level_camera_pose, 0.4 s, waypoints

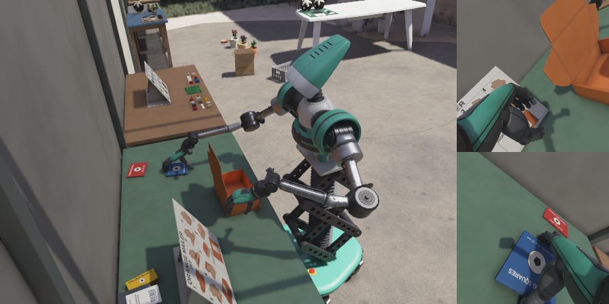R -381 1122 1651, -2 100 0, -100 -2 -8, 96, tips 15 -34 109, 21 127 110, 4 127 111, -13 128 107, -29 120 89. L -39 959 1095, -21 97 7, 95 22 -23, 47, tips 15 -16 125, 21 -78 126, 4 -78 126, -13 -78 121, -28 -80 109. Base. Camera 1122, -4 53 85, 100 8 0
R405780663498600500400498492096t500500500i500500500m500500500r500500500l500500500 L490740524479597507595522477047t500500500i500500500m500500500r500500500l500500500 B500500500

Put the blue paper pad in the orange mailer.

R405782663t500502502i500499501m500499501r500499501l500499500 L490740524479597507595522477046i500499500
